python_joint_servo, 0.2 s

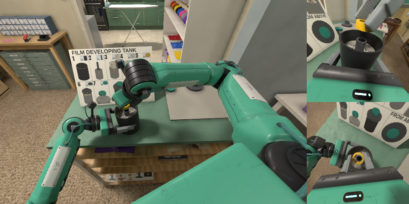R joints 80 38 -70 133 -118 94 67, 497 -83 1004, 50 19 -85, 37 -93 0, 36. L joints 26 15 -35 109 -97 64 -46, 497 -82 905, -4 -97 -26, -100 4 -1, 98. Torso joints 574. Camera 128 -36 1367, 64 -30 -71, -43 -90 0
right.servo_j([1.395, 0.659, -1.227, 2.314, -2.054, 1.640, 1.167])
right.gripper.move(0.036)
left.servo_j([0.457, 0.257, -0.604, 1.896, -1.688, 1.125, -0.808])
left.gripper.move(0.098)
torso.move(0.574)

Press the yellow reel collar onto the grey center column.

right.servo_j([1.394, 0.662, -1.226, 2.314, -2.053, 1.638, 1.164])
right.gripper.move(0.023)
left.gripper.move(0.086)
